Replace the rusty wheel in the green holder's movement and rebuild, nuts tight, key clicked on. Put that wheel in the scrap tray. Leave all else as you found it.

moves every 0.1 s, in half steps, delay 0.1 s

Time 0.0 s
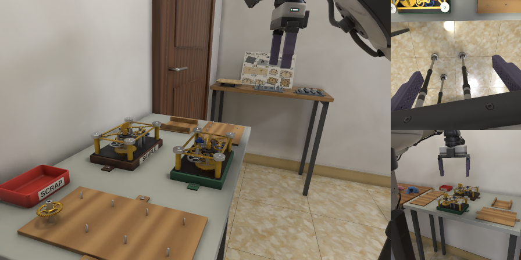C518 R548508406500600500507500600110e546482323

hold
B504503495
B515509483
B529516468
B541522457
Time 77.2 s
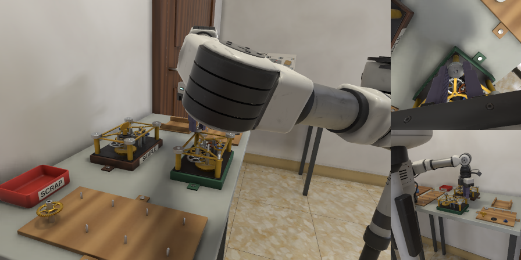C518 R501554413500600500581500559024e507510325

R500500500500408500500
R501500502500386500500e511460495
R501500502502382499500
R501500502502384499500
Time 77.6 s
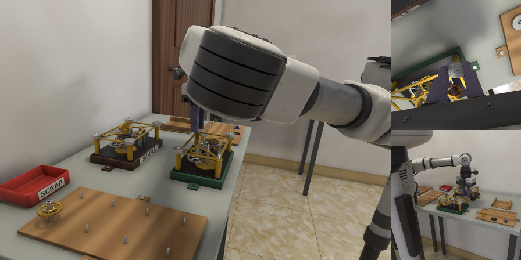C518 R501554413500600500537500593023e508504324

R501500502500384500500
R501500502501382502500
R501500502503382501500e505490497
R501500502503382501500
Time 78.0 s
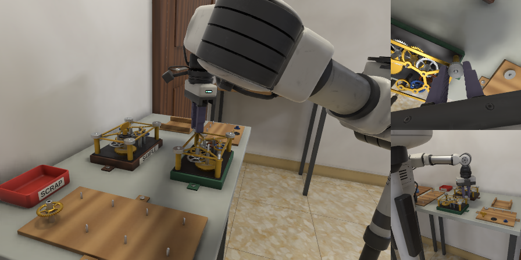C518 R501554413500600499452501588023e511496324

R501500502503382501500e499506498
R501500502503382501500e500504500
R499500503502384499500e498504501
R499500503500384500500e498500501
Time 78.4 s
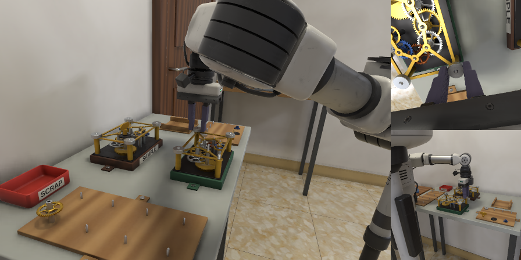C518 R501554413500600500402500520023e511496324

R499500503501382502500e497508499
R499500503501382502500e499504498
R499500503501382502500e502496499
R499500503501382502500e498502501
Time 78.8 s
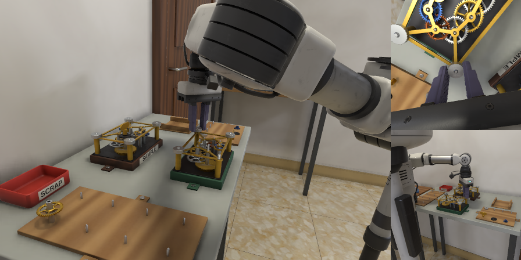C518 R502554413500600499422500438023e511496324

R499500503501382502500
R499500503503384501500e500502500
R498500501503384501500e502500499
R498500501503382501500e499506498
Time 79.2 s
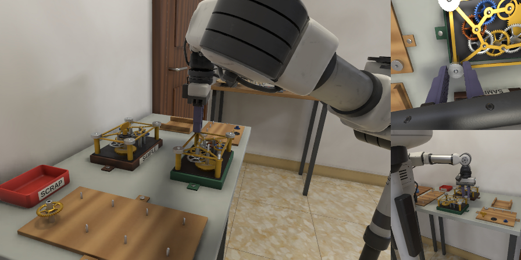C518 R502554413500600500497500400023e511496324

R498500501501382502500e500500500
R498500501500382500500
R498500501500390500510
R498500501501430502507
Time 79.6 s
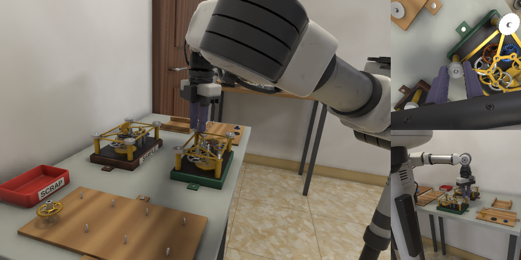C518 R502554413500600500575500434023e512494324

hold
R500500500500496500500
hold
hold
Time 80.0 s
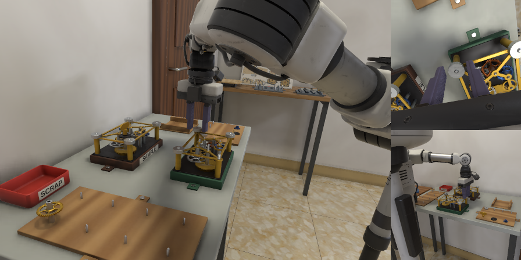C518 R501554414500600500592500460033e513490324

hold
hold
R500500500500548500500
R500500500500598500500e483542497
R500500500500616500500
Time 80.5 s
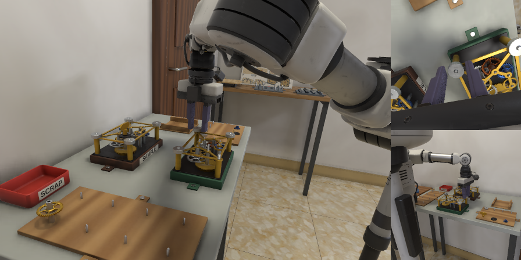C518 R502554413500600500585500448030e513492324

R500500500500616500500
R500500500500618500500
R500500500498618501500e485544503
R498500501498618501500
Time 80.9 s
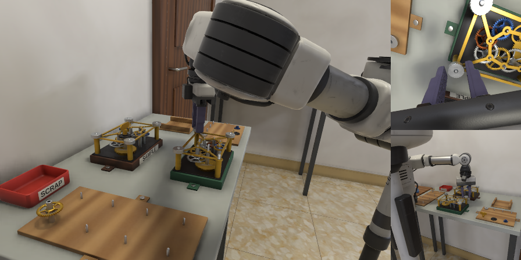C518 R502554413500600500515500401030e509501324

R501500502500618500500
R500502500500616500500
R500500500500616500500
R500500500498618501500e499498503
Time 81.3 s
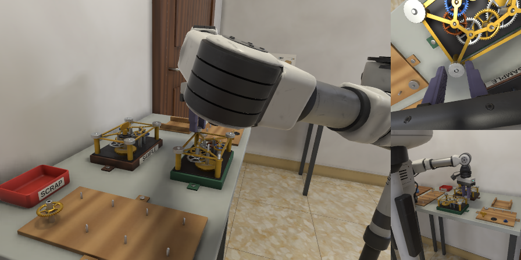C518 R501554413500600500434500425030e507509324

R500500500498618501500
R500500500500618500500e501496502
R500502500499618498500e502494499
R500500500499616498500
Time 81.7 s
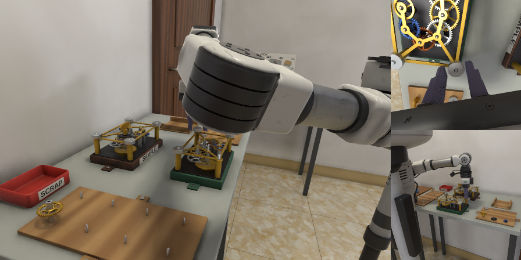C518 R502554414500600500400500502030e507510325

R500500500500616500500e500500500
R500500500500618500500e502494499
R500500500498618501500
R500500500500618500500e502496499
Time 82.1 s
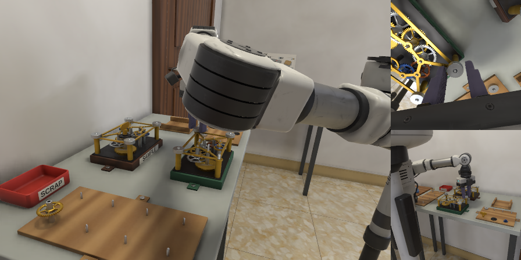C518 R501554413500600500437500578030e507509324

R500500500500618500500e503492498
R500498500500616500500
R500500500498616501500e498504504
R500502500498618501500e500496500
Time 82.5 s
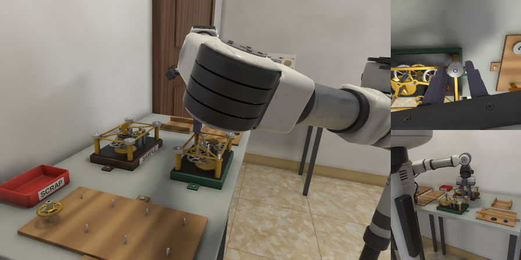C518 R502554413500600500519500598030e507510325

R500500500500610500489
R500500500499570498500
hold
R500500500500504500500
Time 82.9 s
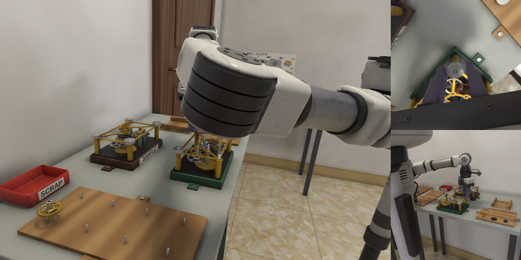C518 R501554413500600500580500560026e506511325

hold
hold
R501500502500490500495
R501500502500450500500
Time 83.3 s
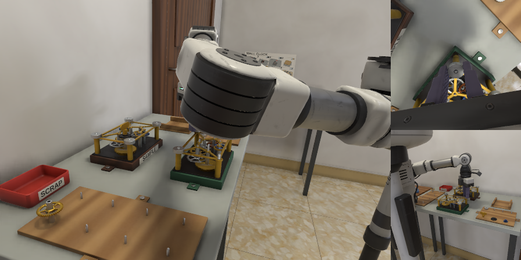C518 R501554413500600500581500559024e506512325

R500500500500408500500
R500500500500388500500e511460495
R501500502501382502500
R501500502501382502500
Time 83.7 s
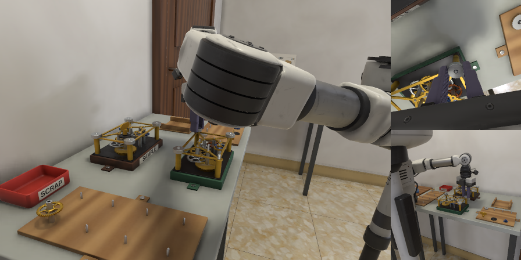C518 R501554413500600500537500593023e507506324

R501498502502382499500
R501498502502382499500
R501498502503384501500
R501498502501384502500e504488499
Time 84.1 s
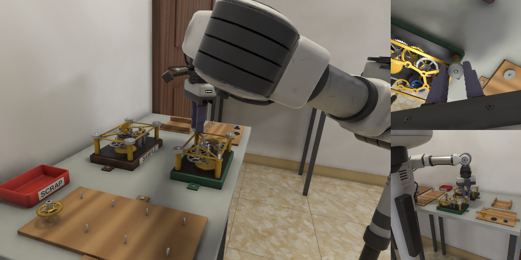C518 R501554413500600499452501588023e510498324

R501500502500382500500
R501500502503382501500e500502500
R499500503503382501500e499504498
R499498503502382499500e500500500
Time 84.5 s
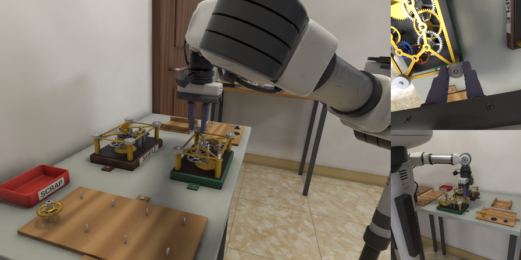C518 R501554413500600500402500520024e511496324

R499498503501382502500e498502501
R499498503501384502500e497506499
R499498503503384501500e498504501
R499500503501382502500e503494501
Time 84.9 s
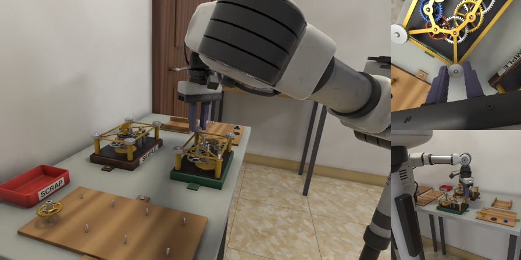C518 R502554413500600500422500438023e511496324

R499500503501382502500e500502500
R498500501503382501500
R498500501502382499500e498504501
R498498501500382500500e498502501
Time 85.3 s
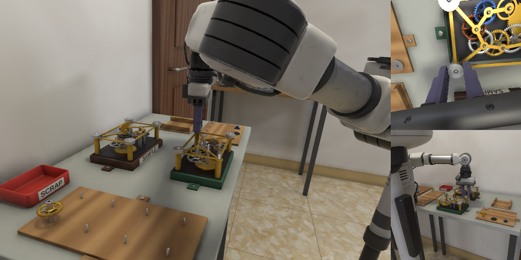C518 R502554413500600500497500400024e511495324

R498498501500382500500e496510501
R498498501501382502500e500500500
R498500501501392502510
R498500501500432500507
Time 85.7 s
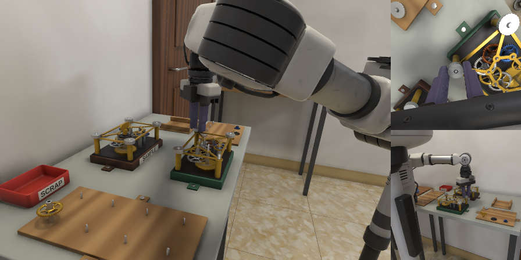C518 R502554413500600500575500434023e511496324

R500500500500474500500
hold
R500498500500508500500
R500498500500548500500
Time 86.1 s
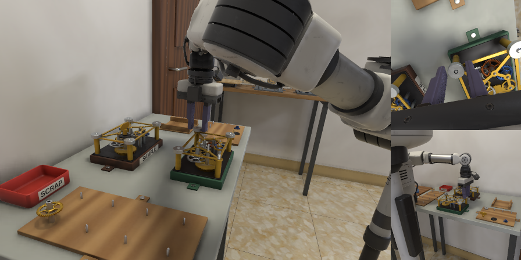C518 R502554413500600500592500460030e512493324

R500500500498590501500
R500502500498612501500e484542501
R500500500500616500500
R500500500500614500500
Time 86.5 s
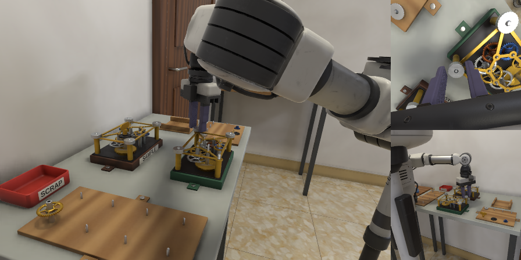C518 R502554413500600500556500417030e510499324

R500500500500614500500
R500500500500616500500e489538505
R500502500500616500500
R500502500498616501500
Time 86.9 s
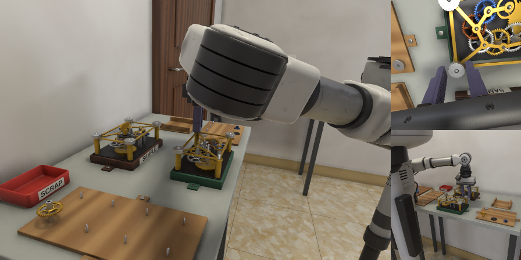C518 R501554413500600500475500403030e508507324

R500500500498614501500e499498503
R500500500500614500500
R500500500500616500500e500502500
R500500500500616500500e502494499
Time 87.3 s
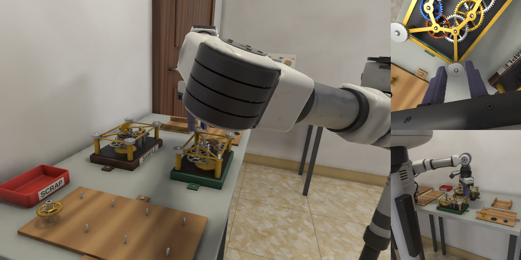C518 R501554413500600500410500455030e507510325

R500500500498614501500
R500500500498614501500e500498500
R500500500499616498500e502494499
R500500500499616498500
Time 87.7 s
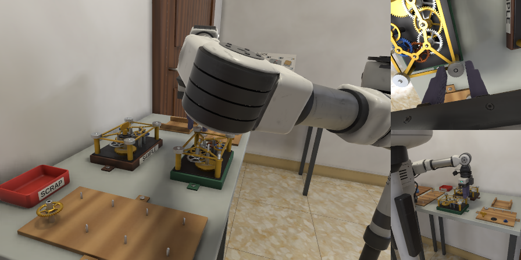C518 R501554414499600500408499539030e507510325

R500500500500616500500e500500500
R500500500500616500500e503488498
R500498500498614501500
R500500500498614501500e498506504
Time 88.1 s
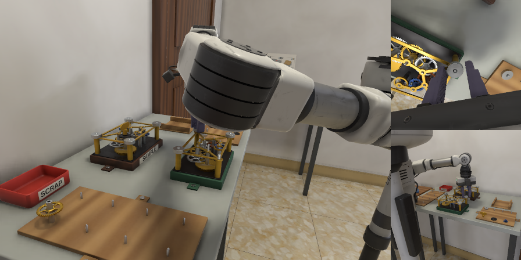C518 R501554413500600500469500595030e507509324

R500502500500616500500e501498502
R500500500499616498500
R500500500500614500500
R500500500500614500500
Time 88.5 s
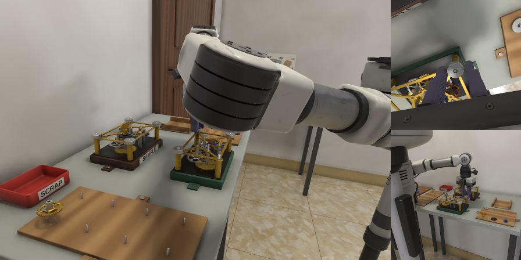C518 R502554413500600500552500586030e507510325

R500500500498608501489
R500500500498568501500
R500500500500526500500
hold
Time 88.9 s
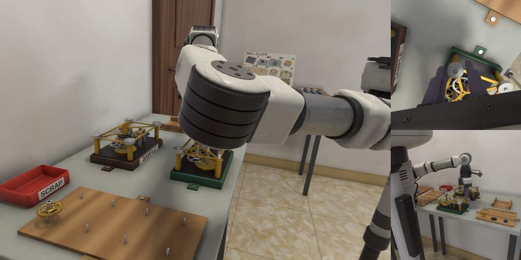C518 R501554413500600500595500531030e505515326

hold
hold
hold
R501500502500498500495
hold
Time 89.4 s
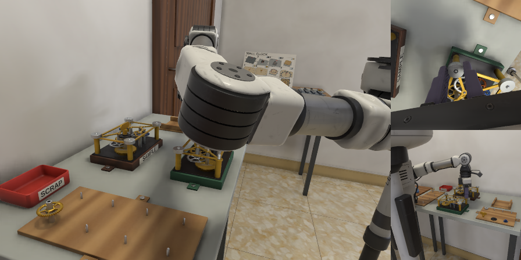C518 R501554413500600500596500529024e505515326

hold
R500500500500454500500e504482495
R500500500500406500500e515438490
R500500500500386500500
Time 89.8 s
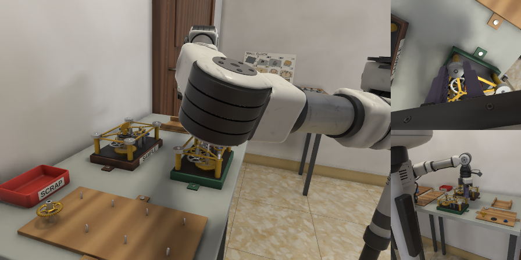C518 R501554413500600500586500551024e506514325

R500500500500384500500e514450493
R501500502502384499500
R501500502502384499500e508478497
R501500502500386500500
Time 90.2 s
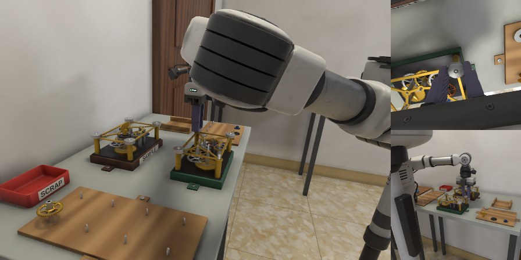C518 R501554413500600500518500598024e509502324

R501500502501386502500
R501500502503384501500
R501500502503384501500e509478499
R501500502502384499500e497508499
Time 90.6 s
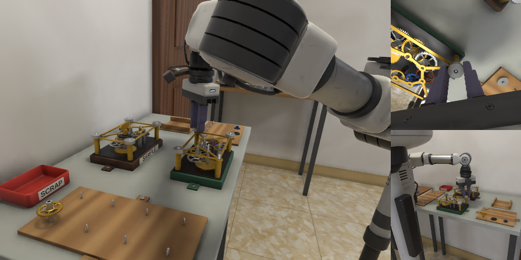C518 R501554413500600500437500578024e511496324

R501500502502386499500e497508499
R501500502503386501500e500502500
R499500503501384502500e499502498
R499500503501384502500e497506499
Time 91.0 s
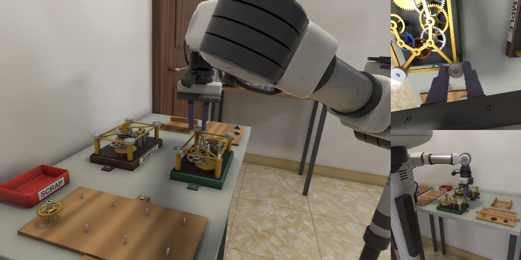C518 R501554413500600500400500504024e511495324

R499500503501386502500e497506499
R499500503501386502500e502496499
R499500503501384502500e499504498
R499500503501384502500
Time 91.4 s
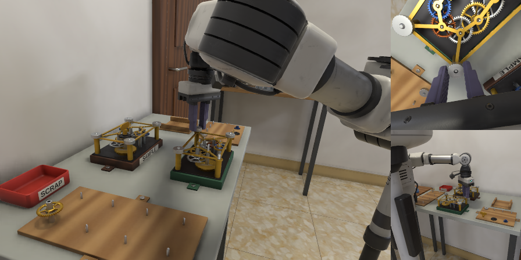C518 R502554413500600500431500427024e511496324

R499500503503384501500e498504501
R498498501501384502500e499502498
R498498501500386500500e498504501
R500498500500386500500e500500500
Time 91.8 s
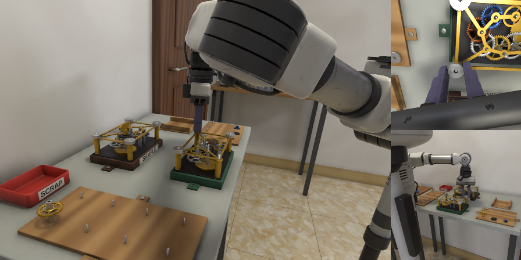C518 R502553413500600500510500401024e511496324

R500498500503384501500e499506498
R500498500501384502500e499502498
R500498500500392500500
R498498501500432500500
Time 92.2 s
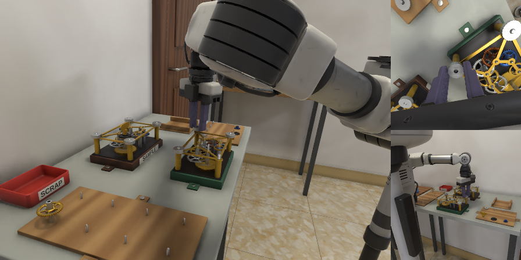C518 R502553413500600500582500442024e511496324

hold
R500500500
hold
R500500500500500500500
R500496500
